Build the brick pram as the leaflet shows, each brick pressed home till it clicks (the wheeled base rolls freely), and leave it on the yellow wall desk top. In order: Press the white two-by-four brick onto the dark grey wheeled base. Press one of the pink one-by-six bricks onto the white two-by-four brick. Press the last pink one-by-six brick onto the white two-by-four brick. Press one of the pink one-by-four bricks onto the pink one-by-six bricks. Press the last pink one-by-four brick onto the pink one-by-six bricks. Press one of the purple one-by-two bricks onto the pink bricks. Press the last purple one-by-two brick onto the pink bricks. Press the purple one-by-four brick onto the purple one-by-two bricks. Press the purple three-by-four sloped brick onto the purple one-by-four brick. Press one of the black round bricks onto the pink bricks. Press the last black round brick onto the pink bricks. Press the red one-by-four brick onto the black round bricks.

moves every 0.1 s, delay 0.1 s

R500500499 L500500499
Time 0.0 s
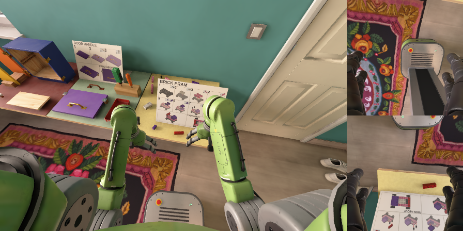C555 R535649316500600500400500508126t518426647i518574647m482574647r482426647e549614245 L459658314500600500600500492126t518574647i518426647m482426647r482574647e451618241

R500498499 L500497499
R500492499e500493500 L500492500e500493500
R500485499e500486500 L500485500e500486500
R500478500e500479500 L500479499e500480500
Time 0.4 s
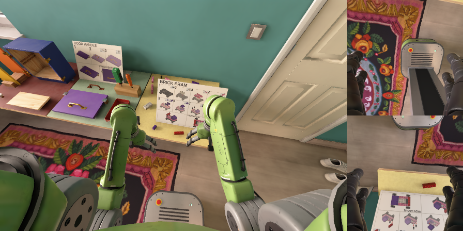C555 R535648316500600500400500508126t518426647i518574647m482574647r482426647e549614245 L459657314500600500600500492126t518574647i518426647m482426647r482574647e451618241

R500474499e500474500 L500474499e500475500
R500474499e500474500 L500474499e500475500
R500475499e500476500 L500475499e500476500
R500476499e500477500 L500476499e500476500
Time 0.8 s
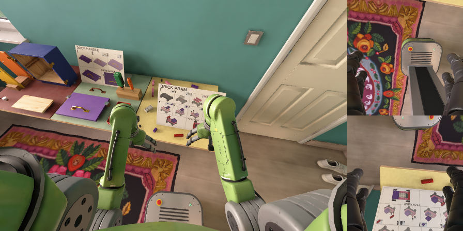C555 R535647316500600500400500508126t518426647i518574647m482574647r482426647e549614245 L459656314500600500600500492126t518574647i518426647m482426647r482574647e451618241

R500476500e500477500 L500477499e500477500
R500477499e500477500 L500477499e500478500
R500477499e500477500 L500477499e500477500
R500478499e500478500 L500477500e500477500
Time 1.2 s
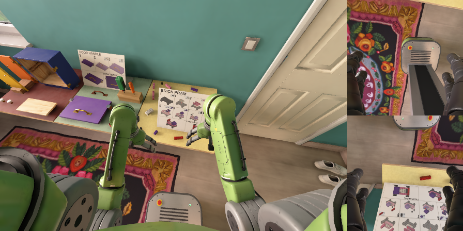C555 R535647316500600500400500508126t518426647i518574647m482574647r482426647e549613245 L459656314500600500600500492126t518574647i518426647m482426647r482574647e451618241

R500478499e500479500 L500479499e500478500
R500478499e500479500 L500478499e500479500
R500481499e500481500 L500481499e500481500
R500488499e501487499 L500487499e499486499
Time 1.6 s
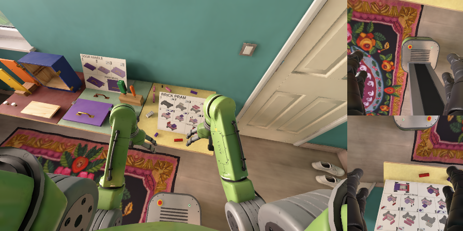C555 R535647316500600500400500508126t518426647i518574647m482574647r482426647e549613245 L459656314500600500600500492126t518574647i518426647m482426647r482574647e451618241

Re501494499 Le499493499
hold
hold
L500499500
hold
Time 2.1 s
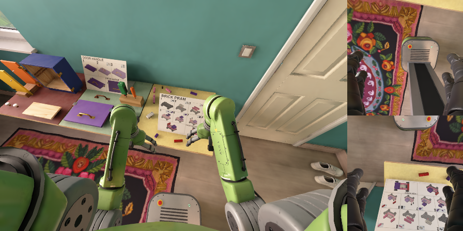C555 R535648316500600500400500508126t518426647i518574647m482574647r482426647e549613245 L459657314500600500600500492126t518574647i518426647m482426647r482574647e451617241

R500499498500501500500t500503500i500497500m500497500r500503500 L500500502
R501499494500506500500t500509500i500491500m500491500r500509500 L498501511500499500500
R503503488500511500500t500512500i500489500m500489500r500511500 L496503523500498500500
R505519481500516500500t500510500i500489500m500489500r500511500 L491505537500496500500
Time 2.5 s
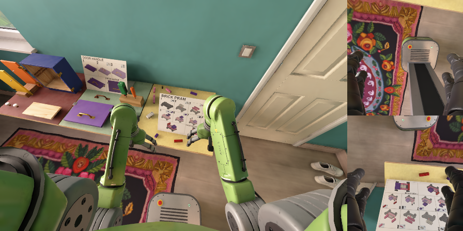C555 R535647315500600500401500511123t518430647i518569647m482569647r482431647e549613245 L459657316500600500600500492126t518574647i518426647m482426647r482574647e451617243

R506534474500519500500t500507500i500489500m500489500r500511500e506528473 L484508546501494500500e502501524
R506543470500521500500t500505500i500489500m500489500r500511500 L472509546501490500500
R506543469500521500500t500505500i500489500m500489500r500511500 L460507539501486500500
R505537472499521500500t500506500i500489500m500489500r500511500 L449504525501482501500
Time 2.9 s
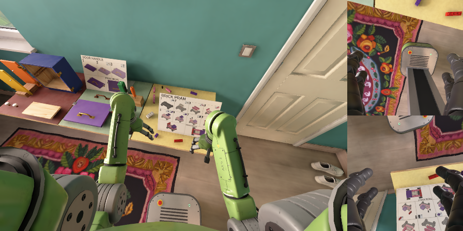C555 R538658305500600501407500536096t518442647i518555647m482555647r482445647e551622234 L452660333500600499600500501126t518574647i518426647m482426647r482574647e452615258

R504530475499519500500t500507500i500489500m500489500r500511500 L442504508501480501500
R503522480500515500500t500508500i500489500m500489500r500511500e504508479 L440502494501479501500
R502516485500510500500t500509500i500489500m500489500r500511500 L441500485501478501500
R501509492499506500500t500509500i500489500m500489500r500511500e501500493 L443499479501477501500e490503495
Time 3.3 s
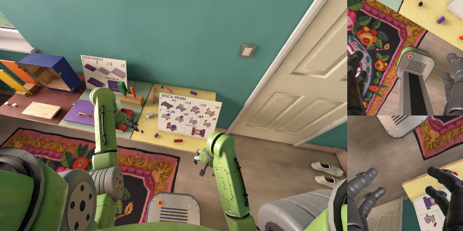C555 R539672295500600501420500559074t518451647i518541647m482541647r482459647e554631222 L430662339501600499596500528126t518574647i518426647m482426647r482574647e448614266

R501503497t500509500i500495500m500495500r500505500 L445498475501478501500e491503494
R501500500500500500500t500510500i500495500m500495500r500505500 L446497472500478501500e491500494
Rt500504499i500498499m500498499r500502499 L448495469500478501500e491497494
Rt500510498i500482496m500482496r500518496 L449494467500479501500e490497495
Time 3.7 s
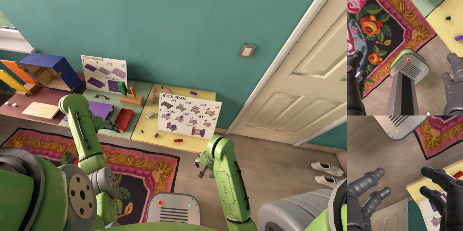C555 R540674294500600500423500564054t518463647i518532647m482532647r482468647e554631221 L407661330501600500582499557126t518574647i518426647m482426647r482574647e443615264

Rt500503500i500499500m500499500r500501500 L450494464500480501500e489498496
Rt500502500i500499500m500499500r500501500 L450494463500482501500e486497498
Rt500501500i500507501m500507501r500493501 L452494464499485501500e484497499
Rt500502500 L457494469499488501500e483497501
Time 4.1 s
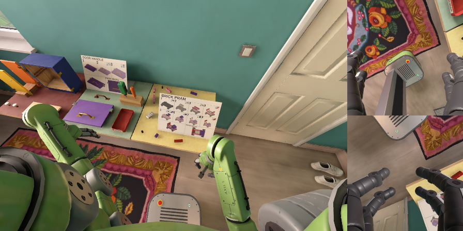C555 R540674294500600500423500563041t518469646i518526646m482526646r482474646e554632221 L386659316501600501563499577126t518574647i518426647m482426647r482574647e439614263

L463495474500491501500e484498501
L472496481500495501500e487498501
L481496487500497501500e490499501
L491498493e495500501
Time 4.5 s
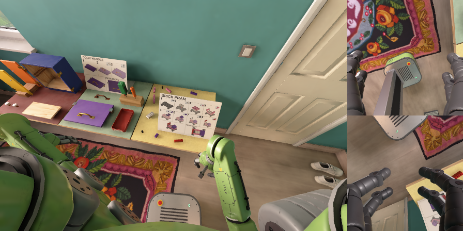C555 R540674294500600500423500563043t518470646i518529646m482529646r482471646e554632221 L370658306501600501552499585126t518574647i518426647m482426647r482574647e432612263

Le499501500
hold
R501500499 L501499499
hold
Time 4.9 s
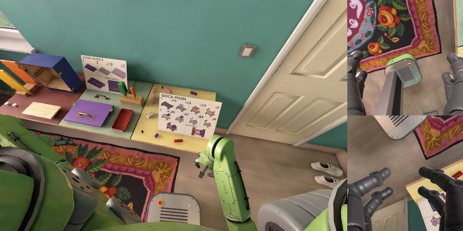C555 R540674294500600500423500563043t518470646i518529646m482529646r482471646e554631221 L368657304500600500551499586126t518574647i518426647m482426647r482574647e431612263

hold
R501500499 L501498499
hold
hold
R501499499
